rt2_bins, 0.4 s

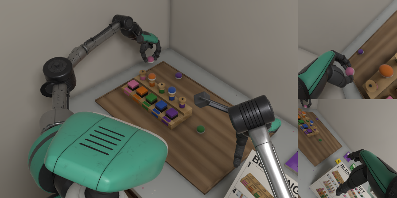R 419 -112 360, 0 -1 -100, 91 42 0, 96, tips 15 -12 123, 21 106 124, 4 106 125, -13 107 122, -28 104 102. L 616 575 109, 0 0 -100, -100 9 0, 24, tips 15 -27 124, 24 -65 126, 6 -66 125, -10 -41 58, -22 -41 52. Base. Camera -60 -443 1009, 40 61 -68, 83 -56 -2

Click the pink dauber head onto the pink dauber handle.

0 128 128 128 128 128 128 0 128 128 128 128 128 128 128 128 128 128 128 128 128 128 128 86 105 135 128 127 98 232 128 130 128 128 128 129 128 129 128 128 127 127 128 127 127 128 128 128
